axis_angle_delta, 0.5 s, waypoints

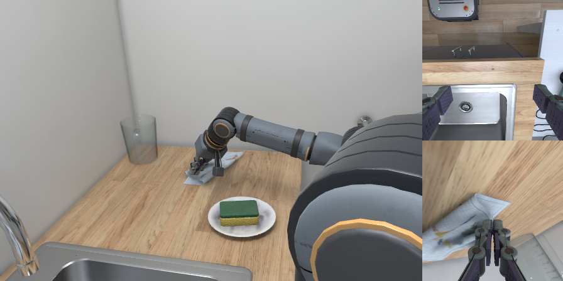R 740 -443 41, 53 -30 -79, 78 54 31, 1. L 402 337 236, 0 0 -100, 0 100 0, 106. Camera 440 455 546, 24 -88 -40, -97 -24 -6

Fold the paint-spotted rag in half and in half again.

right position: -0.6 -0.2 1.6; rotation: 0.68 0.55 -0.48 7.3; gripper: 0.0
left position: 0.0 0.0 0.0; rotation: 0.05 -1.00 0.06 0.1
